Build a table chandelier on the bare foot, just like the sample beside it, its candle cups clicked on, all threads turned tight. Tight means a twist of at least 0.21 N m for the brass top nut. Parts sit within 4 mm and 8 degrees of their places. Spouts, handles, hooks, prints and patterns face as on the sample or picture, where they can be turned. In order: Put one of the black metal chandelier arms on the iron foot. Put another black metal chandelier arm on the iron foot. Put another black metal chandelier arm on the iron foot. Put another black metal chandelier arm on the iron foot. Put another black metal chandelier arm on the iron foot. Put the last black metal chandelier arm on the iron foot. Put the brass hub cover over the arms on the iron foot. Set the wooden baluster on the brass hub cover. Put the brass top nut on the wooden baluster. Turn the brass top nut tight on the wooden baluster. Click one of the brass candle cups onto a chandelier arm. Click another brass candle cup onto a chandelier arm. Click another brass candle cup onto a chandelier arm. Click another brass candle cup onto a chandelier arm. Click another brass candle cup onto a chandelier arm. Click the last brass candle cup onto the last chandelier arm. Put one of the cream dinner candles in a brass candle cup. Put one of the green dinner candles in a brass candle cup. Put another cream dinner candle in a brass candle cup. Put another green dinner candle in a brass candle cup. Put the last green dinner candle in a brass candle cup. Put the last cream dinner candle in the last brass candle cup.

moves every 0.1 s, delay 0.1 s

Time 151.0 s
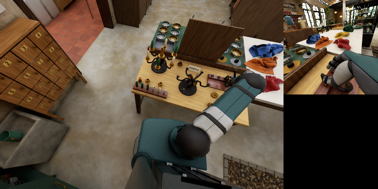C563 R693694393502570572599506491025t515527624i523567626m507566626e614597315

hold
hold
hold
R500503500
R500507500
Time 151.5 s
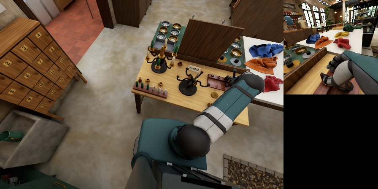C563 R693695393503569572599506491025t515527624i523567626m507566626e614598315

R500513500
R500516499
R500514499
R500509499
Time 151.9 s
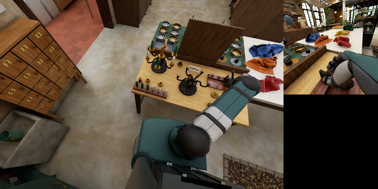C563 R693700393503570572599506491025t515527624i523567626m507566626e614603315

R500504500
hold
hold
Rt500504501i500495500m500494500
hold
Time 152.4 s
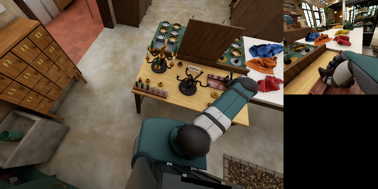C563 R693702393503569572599506491024t515527624i523567626m507566626e614604315

Rt500505500i500494500m500494500
Rt500506500i500494500m500494500
Rt500506500i500494500m500494500
Rt500505500i500494500m500494500
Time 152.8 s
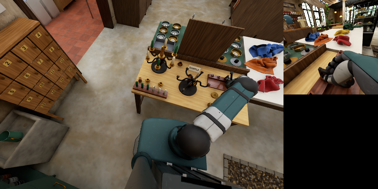C563 R693702393503569572599506491010t515533625i523559626m507558626e614604315

Rt500503499i500498499m500498499
Rt501510496i499496498m499495497
Rt501518494i499493497m499493496
Rt502522492i498491497m499490495
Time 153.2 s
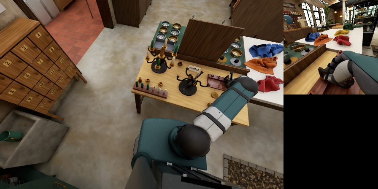C563 R693702393503569572599506491007t515534625i523557625m506556626e614604315

hold
Ri498490496
Rm499489495
hold
